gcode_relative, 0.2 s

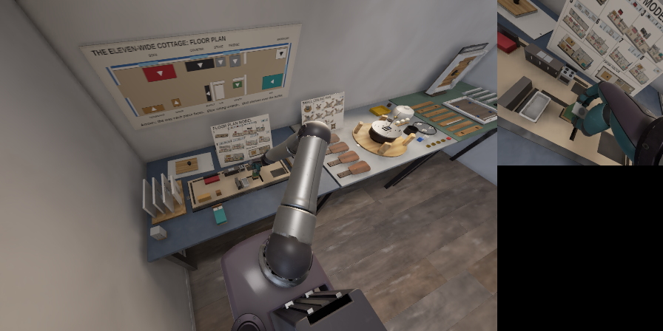R 593 -150 74, -14 11 -98, 99 2 -14, 18, tips 15 30 124, 23 63 125, 6 62 125, -10 42 56, -22 42 51. Base. Camera 14 125 943, 58 -22 -78, -36 -93 0

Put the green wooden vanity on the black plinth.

G91 G1 X0.1 Y1.0 Z-7.7 A-0.3 B-0.7 C0.5 S3.2
